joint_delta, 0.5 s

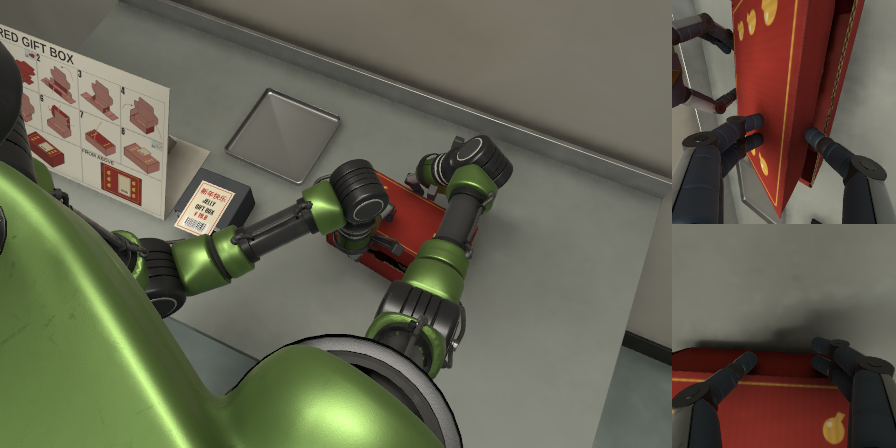R joints -14 30 51 40 -75 79, 645 -18 70, 18 1 -98, 22 -97 3, 59, tips 0 -39 145, 12 38 147, -12 38 147. L joints -29 3 98 4 -107 34, 495 28 115, 54 3 -84, -84 -5 -54, 44, tips 0 32 146, 12 -29 146, -12 -29 146. Torso joints 763. Base. Camera 59 -251 1147, 34 30 -89, 62 -79 -2

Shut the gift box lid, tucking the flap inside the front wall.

R500500500500498498502t500499500i500500500m500500500 L508511481517484497483t500494499i500504500m500504500 B500500500
